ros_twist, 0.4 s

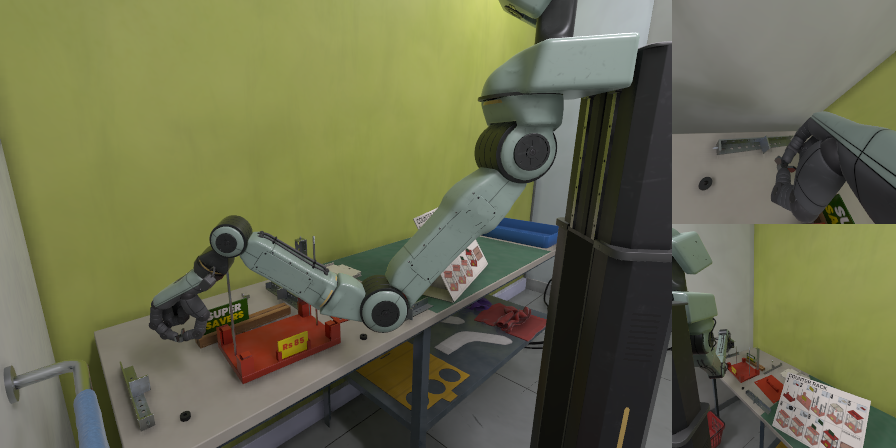R 751 173 118, 2 -2 -100, 99 10 2, 2, tips 22 40 128, 24 69 130, 8 54 77, -14 51 69. Base. Camera 287 761 528, 19 -95 -24, -98 -19 -2

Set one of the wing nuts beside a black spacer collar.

twist: {linear: {x: -0.191, y: 0.072, z: -0.140}, angular: {x: 0.05, y: 0.01, z: -0.35}}
gripper: {position: 0.000}
thumb: {thumb_x: 0.000, thumb_y: 0.000, thumb_z: 0.000}
index: {index_x: 0.000, index_y: 0.000, index_z: 0.000}
middle: {middle_x: 0.000, middle_y: 0.000, middle_z: 0.000}
ring: {ring_x: 0.000, ring_y: 0.000, ring_z: 0.000}
cmd_vel: {linear: {x: 0.000, y: 0.000}, angular: {z: 0.000}}
